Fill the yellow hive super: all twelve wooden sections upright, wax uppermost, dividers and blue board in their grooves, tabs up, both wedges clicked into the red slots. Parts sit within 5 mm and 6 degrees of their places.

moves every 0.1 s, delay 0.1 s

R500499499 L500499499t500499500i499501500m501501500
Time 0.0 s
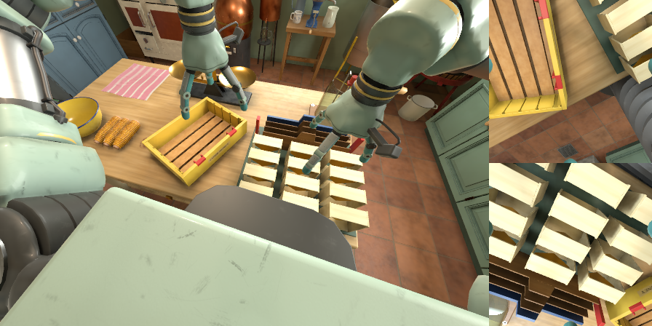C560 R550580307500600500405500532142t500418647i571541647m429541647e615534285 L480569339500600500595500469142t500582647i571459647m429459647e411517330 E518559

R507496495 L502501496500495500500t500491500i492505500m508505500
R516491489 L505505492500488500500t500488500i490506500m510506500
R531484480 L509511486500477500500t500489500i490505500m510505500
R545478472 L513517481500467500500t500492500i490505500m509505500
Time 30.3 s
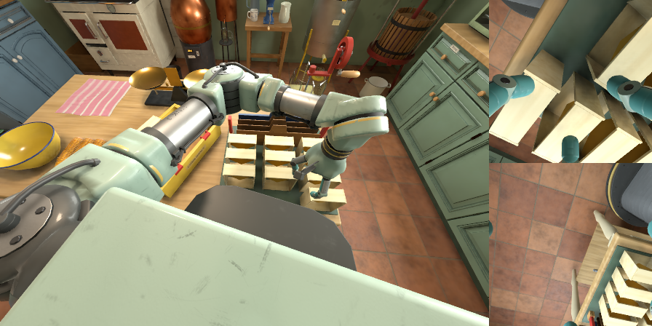C560 R629566260500600500405500532142t500418647i571541647m429541647e641542201 L554611300499600499414500551074t500545646i539478647m462478646e493560334 E518559

L536499483501507499500
hold
L508498495500502499500
hold
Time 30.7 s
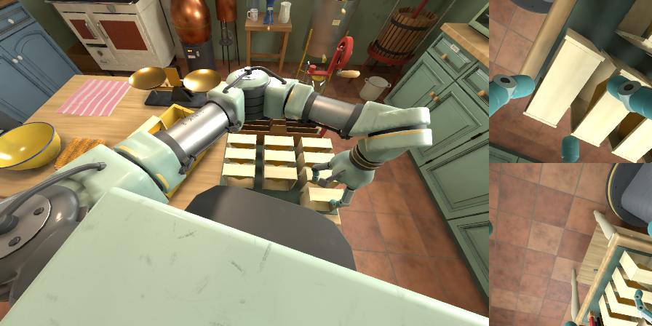C560 R629566260500600500405500532142t500418647i571541647m429541647e641541201 L563612296500600500417500556074t500545646i539478647m462478646e501559329 E518559

hold
hold
L498505499
L498511499
L498517500
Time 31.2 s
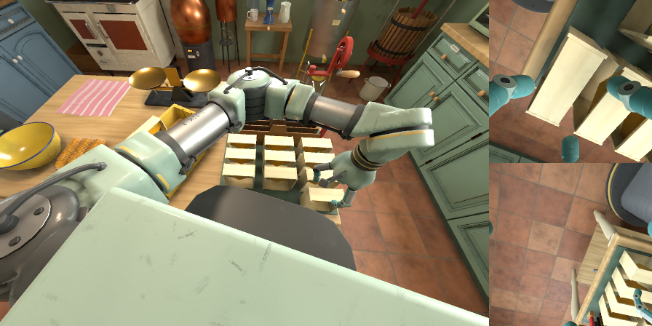C560 R629566260500600500405500532142t500418647i571541647m429541647e641541201 L564613296500600500417500556074t500545646i539478647m462478646e501560328 E518559

L499520500
L499519500
L499517500
L498511499
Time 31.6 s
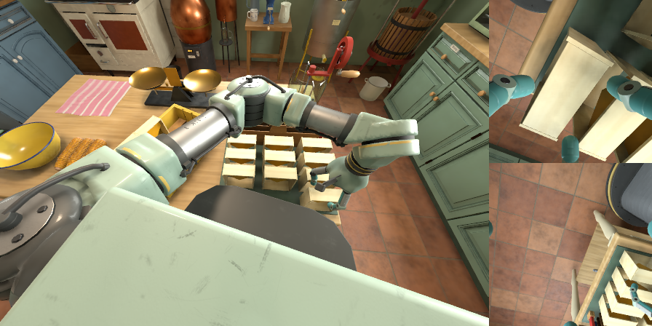C560 R629566260500600500405500532142t500418647i571541647m429541647e641541201 L564619296500600500417500556074t500545646i539478647m462478646e501564328 E518559

hold
L498502499
hold
hold
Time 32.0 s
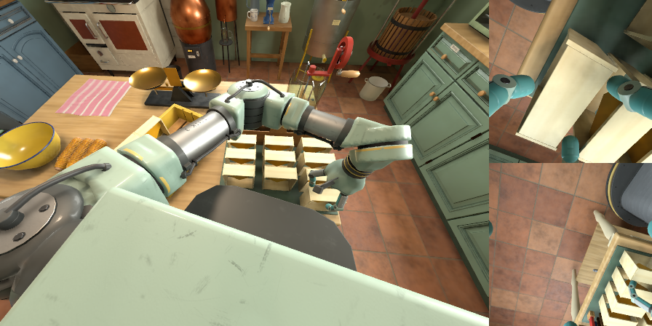C560 R629566260500600500405500532142t500418647i571541647m429541647e641541201 L563620296500600500417500556074t500545646i539478647m462478646e501565328 E518559

L499499500t500496500i496502500m503502500
Lt500488500i490506500m510506500
Lt500497500i496502499m504502500
Lt500498500i498501500m501501500
Lt500496500i499500500m504502500
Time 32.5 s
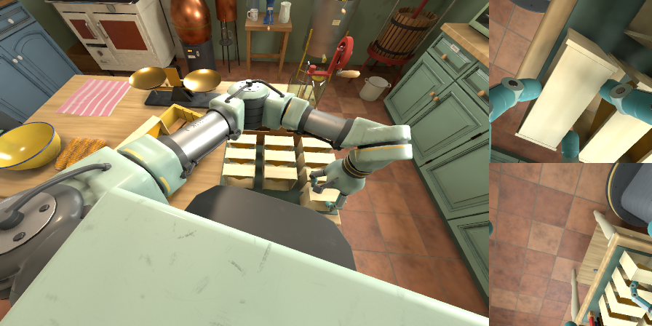C560 R629566260500600500405500532142t500418647i571541647m429541647e641541201 L564621296500600500417500556062t500539647i534481647m467481646e501565328 E518559

Lt500495499i495503499
Lm504502499
Lt500498499i494503499m503502499
L498496499t500498500
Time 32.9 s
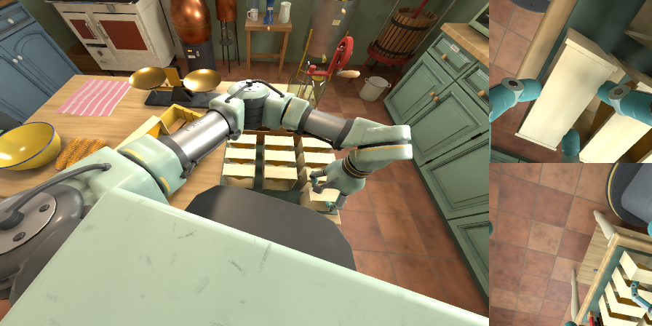C560 R629566260500600500405500532142t500418647i571541647m429541647e641541201 L564621296500600500417500556055t500535646i532481646m469483646e501565328 E518559

L498486498m502500500
L498471497i496503499
L499452495m503499500
L497436495
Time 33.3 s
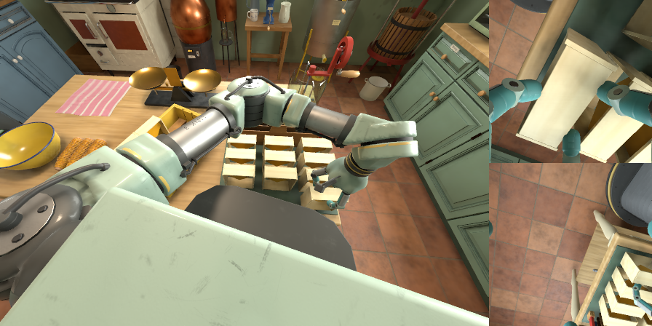C560 R629566260500600500405500532142t500418647i571541647m429541647e641541201 L564612295500600500417500556055t500535646i532481647m469483646e501561328 E518559

L491428498500499500500
L481428504500497500500
L465441515500493500500
L451458526500489500500
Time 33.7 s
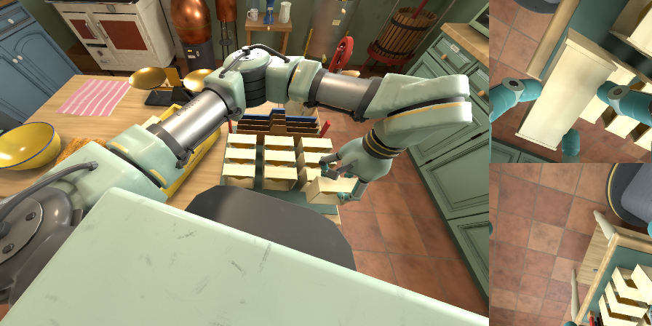C560 R629566260500600500405500532142t500418647i571541647m429541647e641541201 L560594296500600500416500554055t500535646i532481647m470483646e499546331 E518559

L440476535500487500500
L435488540500486501500e437501530
L433495543500485501500
L432498543499485501500
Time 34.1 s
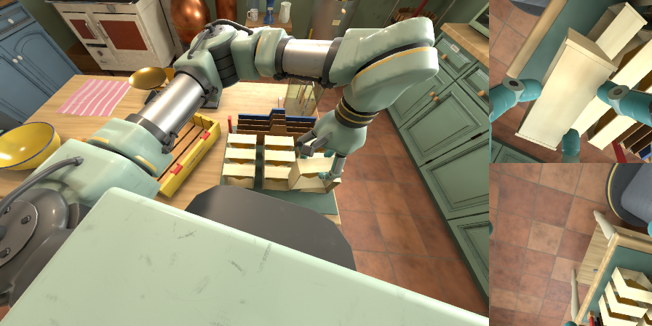C560 R629566260500600500405500532142t500418647i571541647m429541647e641541201 L542588307500600500409500542055t500535646i532481647m470483646e481545340 E518559

L432498544500485500500
L432499543500485500500
L432499544500485500500
L432499543500485501500
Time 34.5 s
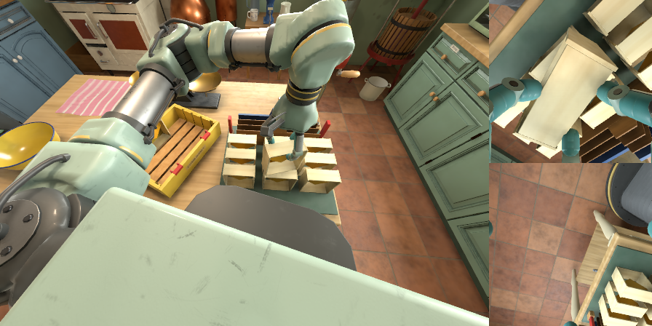C560 R629566260500600500405500532142t500418647i571541647m429541647e641542201 L522588320501600500404501527055t500535646i532481647m470483646e458546345 E518559

L432499544500485501500
L432499543500485501500
L431499543500485500500
L431499543500485500500
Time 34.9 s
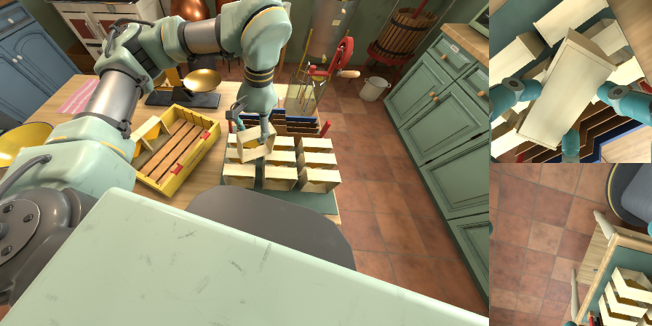C560 R629566260500600500405500532142t500418647i571541647m429541647e641542200 L502588334500600500401500512055t500535646i532481647m470483646e435546345 E518559

L431499544500485500500
L432500544500485500500
L432500544500485500500
L432499544500486500500
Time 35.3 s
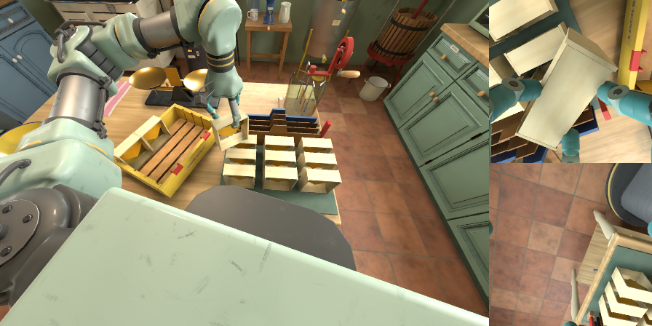C560 R630566260500600500405500532142t500418647i571541647m429541647e641542200 L482588347501600499400501496055t500535646i532481647m470483646e414546339 E518559

L432499544500486501500
L432499545500485501500
L432499544500485501500
L432499544500485500500
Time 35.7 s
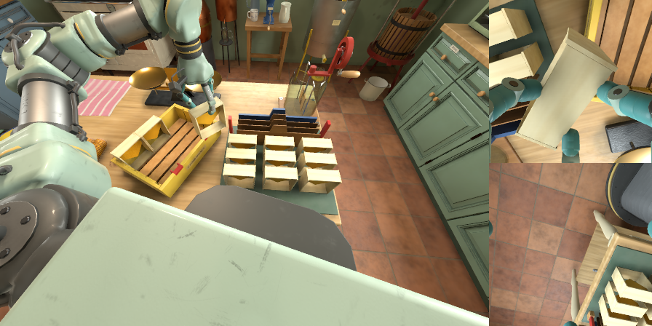C560 R630566260500600500405500532142t500418647i571541647m429541647e641542200 L463588361500600499402500481055t500535646i532481647m470483646e400544331 E518559

L431499544501485500500
L431499544501485500500
L431499544501485500500
L432500543500485500500
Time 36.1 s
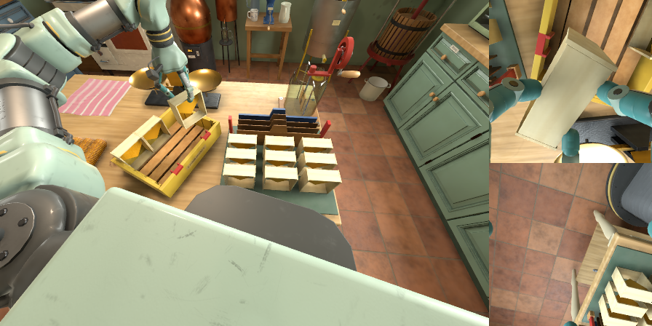C560 R630566260500600500405500532142t500418647i571541647m429541647e641542200 L443588374501600499406501466055t500535646i532481647m470483646e393543326 E518559

L432500543500485501500
L435499541501486501500
L444499535501488501500
L456499527501491500500
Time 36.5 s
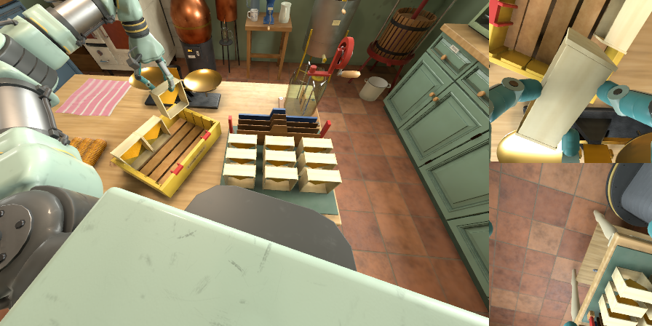C560 R630566260500600500405500532142t500418647i571541647m429541647e641542200 L423588387501600499412500452055t500535646i532481647m470483646e392542325 E518559

L472501517501494500500
L485502509
hold
hold
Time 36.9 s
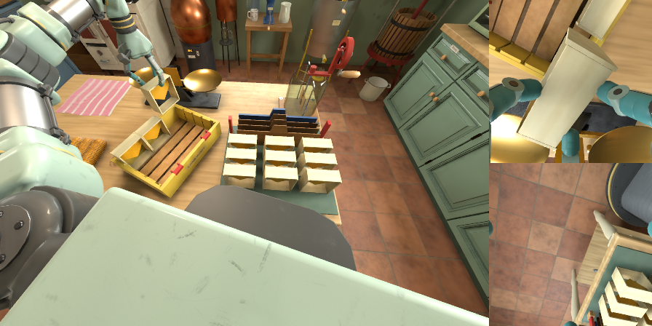C560 R630566260500600500405500532142t500418647i571541647m429541647e641542200 L416589391501600500415501448055t500535646i532481647m470483646e393542326 E518559

hold
hold
L499505499
L498511499
L498519499
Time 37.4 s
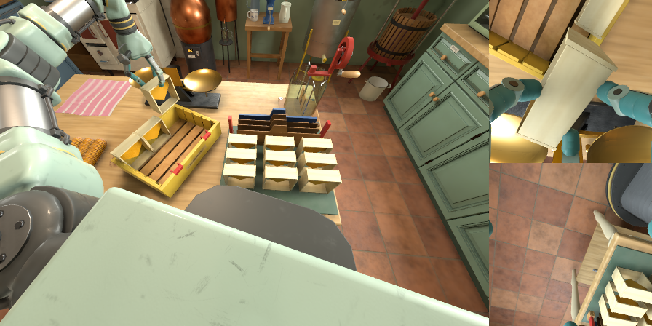C560 R630566260500600500405500532142t500418647i571541647m429541647e641542200 L416590391501600500415501448055t500535646i532481647m470483646e393543326 E518559

L499523498
L499522497
L498520495
L498518495
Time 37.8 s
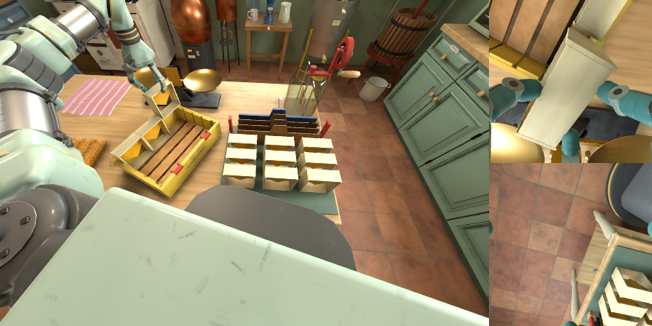C560 R630566260500600500405500532142t500418647i571541647m429541647e641542200 L415597391501600500415500448055t500535646i532481647m470483646e391546325 E518559

L499520496
L500525497
L501531498
L501538499
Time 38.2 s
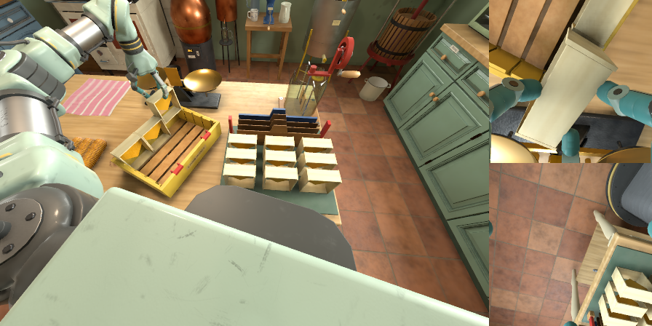C560 R630566260500600500405500532142t500418647i571541647m429541647e641542200 L415604390501600500415500447055t500535646i532481647m470483646e390550324 E518559

L501542499
L499540500
L497533501
L497523501
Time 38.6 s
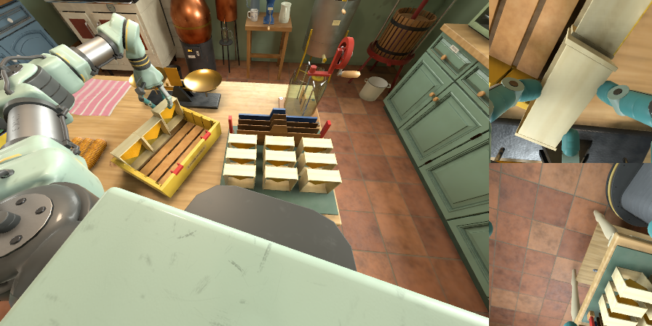C560 R630566260500600500405500532142t500418647i571541647m429541647e641542200 L414616390501600500415500448055t500535646i532481647m470483646e391555324 E518559

L499515500
L500509499
L501505499m502501499
hold
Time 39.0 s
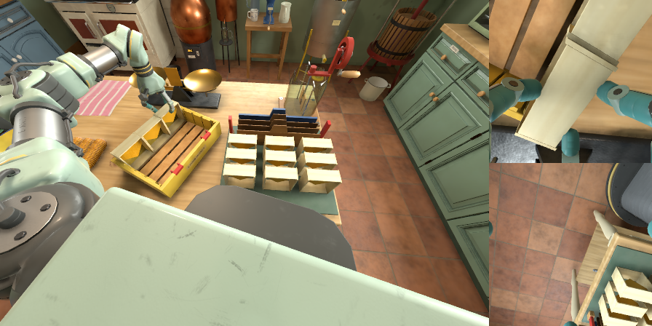C560 R630566260500600500405500532142t500418647i571541647m429541647e641542200 L414620391501600500415501448055t500535646i533481647m470483646e391557324 E518559

hold
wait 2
Lt500501500i498501500m499499501
Lt500506500i503498500m494496501
Lt500510500i506496500m492494501
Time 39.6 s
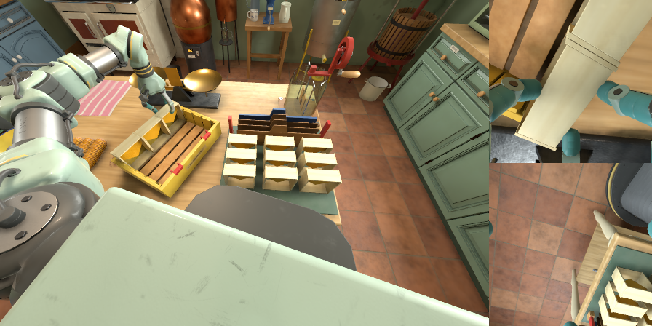C560 R630566260500600500405500532142t500418647i571541647m429541647e641542200 L414620391501600500415501448058t500537646i533481647m469483646e391557324 E518559

Lt500509500i506496500m492495500
Lt500505500m495497500
Li502499500
hold
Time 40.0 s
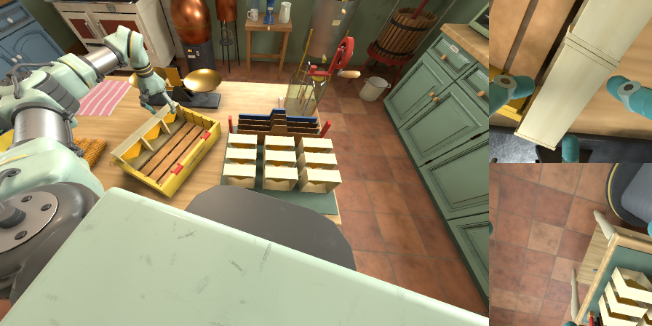C560 R630566260500600500405500532142t500418647i571541647m429541647e641542200 L414620391501600500415501448074t500545646i539477647m461478647e391557324 E518559

hold
L500499499
L500497499
L501490499
L504483498500501500500
L518476495500505500500
L535474491500510500500
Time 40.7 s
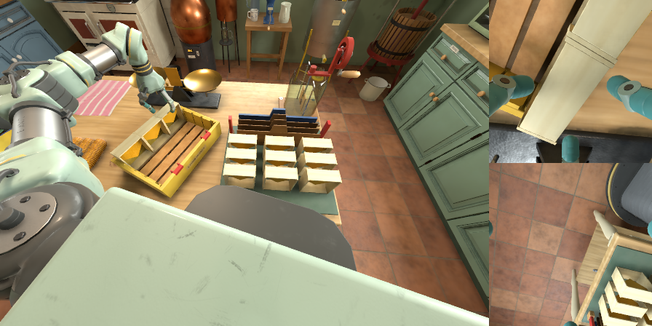C560 R630566260500600500405500532142t500418647i571541647m429541647e641542200 L415616391501600500414501448074t500545646i539477647m461478647e391556324 E518559

L554478486500515500500
L568483483500519500500
L575489480500521500500
L579493479500522500500
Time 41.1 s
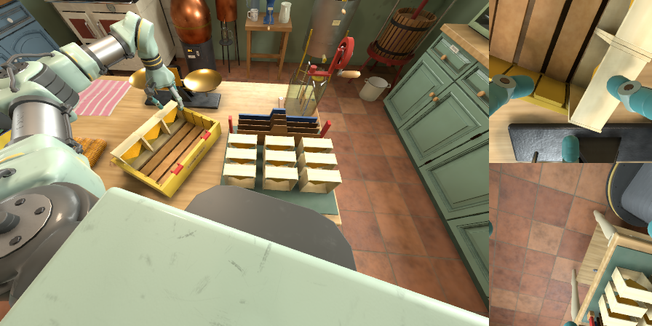C560 R630566260500600500405500532142t500418647i571541647m429541647e642542200 L432611387500600500407500463074t500545646i539477647m461478647e394554327 E518559

L580495479500522500500
L581497479499522500500
L581497479499522500500
L581497478499522500500
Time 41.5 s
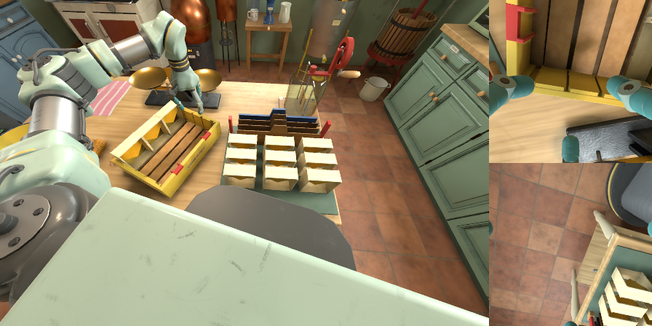C560 R630566260500600500405500532142t500418647i571541647m429541647e642542200 L458610380500600500401500487074t500545646i539477647m461478647e404554333 E518559

L581497478500522499500
L581497478500522499500
L581497478500522499500
L581497478500522500500
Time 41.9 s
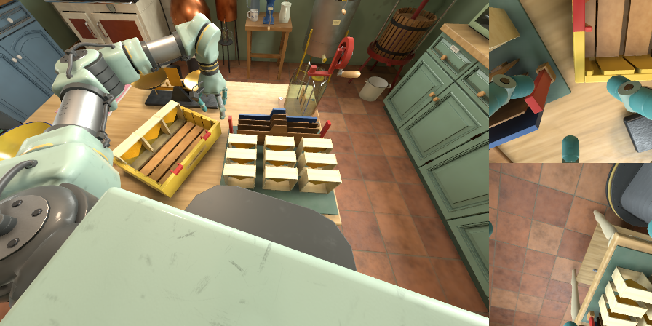C560 R630566260500600500405500532142t500418647i571541647m429541647e641542200 L479609375500600500400500507074t500545646i539477647m461478647e418554340 E518559

L580497478500522500500
L580498479500522500500
L580498479500522499500
L580497478500522499500
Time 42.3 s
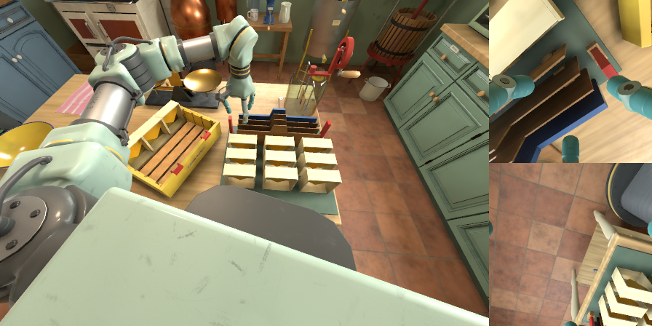C560 R630566260500600500405500532142t500418647i571541647m429541647e641542200 L506609369500600500405500532074t500545646i539477647m461478647e437554345 E518559

L580497478500522499500
L577497478500522500500
L566498481500519500500
L552498485500515500500
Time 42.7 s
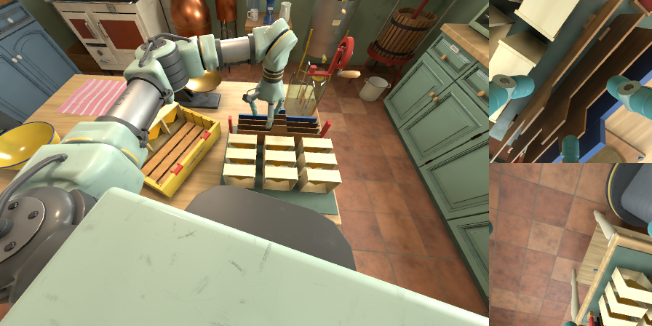C560 R630566260500600500405500532142t500418647i571541647m429541647e641542200 L526608364499600500413500549074t500545646i539477647m461478647e458552345 E518559

L533498490
hold
hold
hold
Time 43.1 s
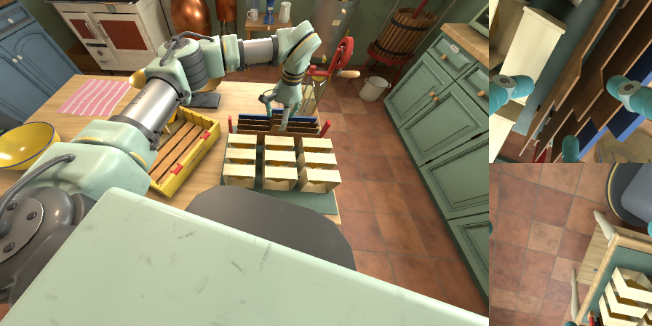C560 R629566260500600500405500532142t500418647i571541647m429541647e641542200 L534608361499600500417499556074t500545646i539477647m461478647e466551344 E518559

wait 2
L499501499t500496500i496502500m504502500
L498504499t500488500i490506500m511506500
L498506499t500488500i490506500
L498508499t500488500i489506500m511506500
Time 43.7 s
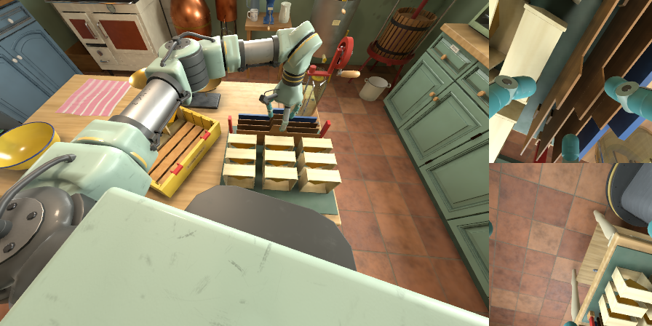C560 R629566260500600500405500532142t500418647i571541647m429541647e641542200 L534609361499600500417500556060t500538647i533481647m467481647e466552344 E518559

L498510499t500488500i489506500m511506500
L498512500t500488500i489506500m511506500
L498517500500500499500t500499500i498502499m502502499
L499520499t500497499i495503498m505503498
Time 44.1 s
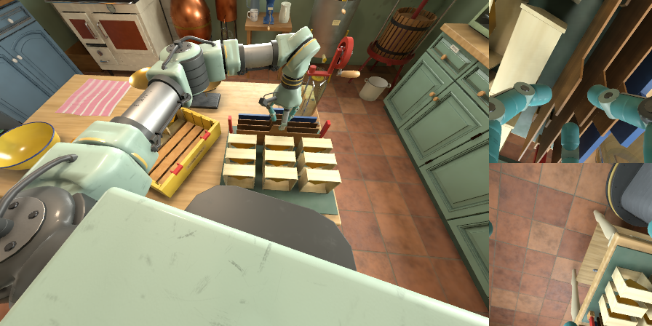C560 R629566260500600500405500532142t500418647i571541647m429541647e641542200 L534612361499600500417500556032t500523647i521488647m479488647e465554344 E518559

L499516499t500499500i499501500m501501500
L499510498t500495499i496502499m504502499
hold
Lt500498500i498501500m502501500
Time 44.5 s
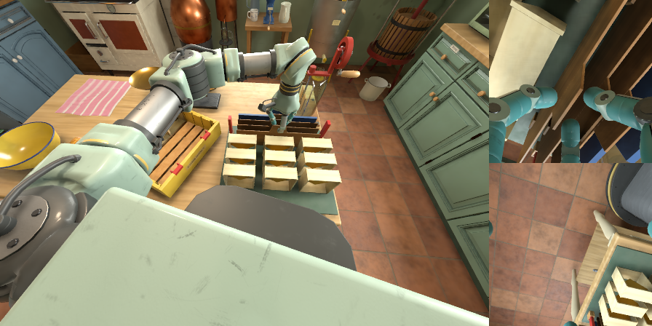C560 R629566260500600500405500532142t500418647i571541647m429541647e641542200 L534617362500600500417500556026t500521646i519489646m482490646e465557344 E518559

Li499501500m501501500
L498499499t500499500i498501500m502501500
Lt500496501i497502501m503502501
hold
Lt500496501i497502501m503502501
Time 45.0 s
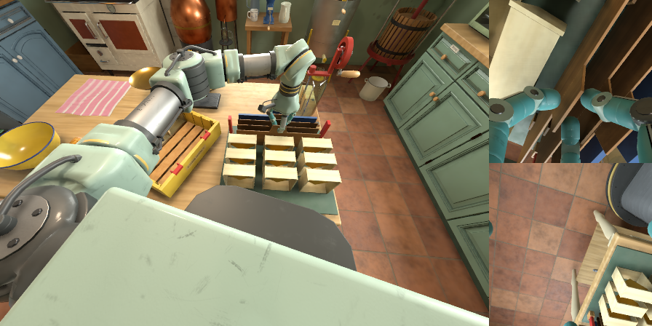C560 R629566260500600500405500532142t500418647i571541647m429541647e641542200 L534617361500600500417500556020t500518647i516491646m485491646e465557344 E518559

Lt500495500i496502500m504502500
Lt500494500i495503500m505503500
Lt500494500i495503500m505503500
Lt500494500i495503500m505503500
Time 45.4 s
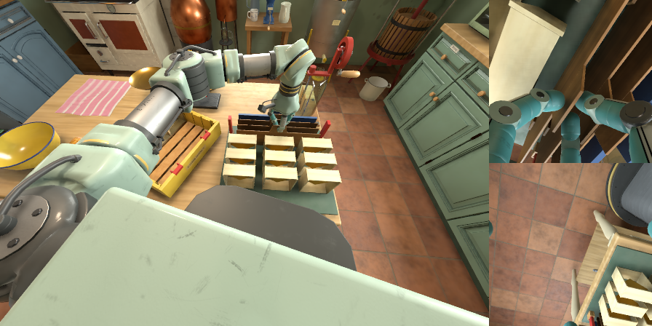C560 R629566260500600500405500532142t500418647i571541647m429541647e641542200 L534617361500600500417500556009t500511647i511493647m489494647e465557344 E518559

Lt500494500i497502500m505503500
Li499500499m505503499
Lt500495497i493504496m505503497
Lt500490493i486508491m512506491
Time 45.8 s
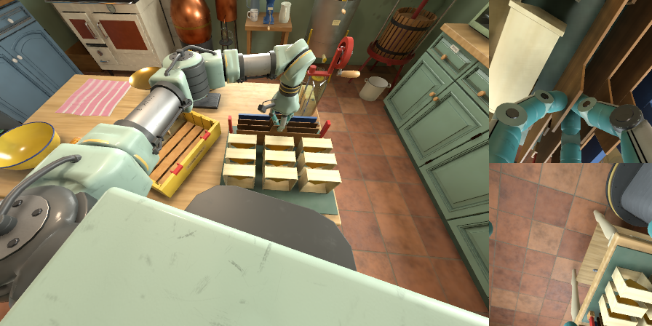C560 R629566260500600500405500532142t500418647i571541647m429541647e641542200 L534617361500600500417500556002t500507647i510494647m493496647e465557344 E518559

Lt500485490i479512486m518510486
L499497499m518510487
L499487499
L498473499i480512487
L497454499
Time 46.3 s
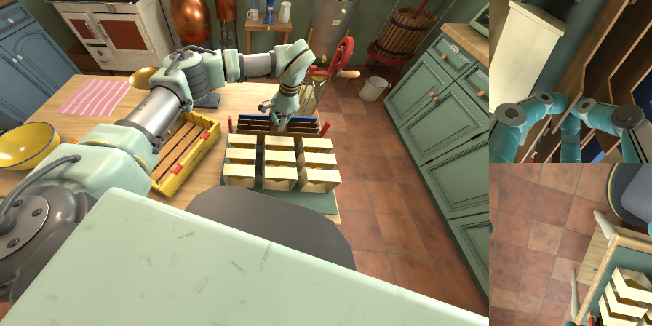C560 R629566260500600500405500532142t500418647i571541647m429541647e641542200 L534616362500600500417500556000t500506646i509494647m494497646e465556344 E518559

L493439499500499500500
L485431499500497500500
L476429499500494500500
L462435499500490500500
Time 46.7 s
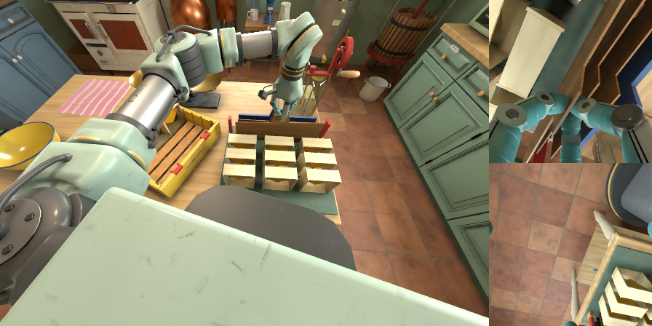C560 R629566260500600500405500532142t500418647i571541647m429541647e641542200 L532599362500600500417500555000t500506646i509494647m494497646e462544345 E518559

L450444498499487500500
L438457498499484500500
L430469498499482500500
L425481499499481500500
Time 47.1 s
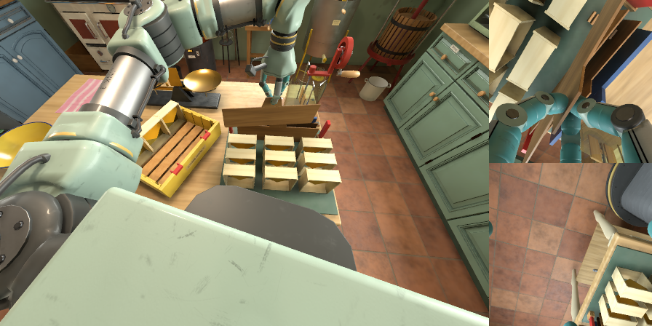C560 R629566260500600500405500532142t500418647i571541647m429541647e641542200 L515582362500600500409500542000t500506646i509494647m494497646e447535345 E518559

L423489499499480500500
L422495499499480499500
L421497498499479499500
L421499498499479500500
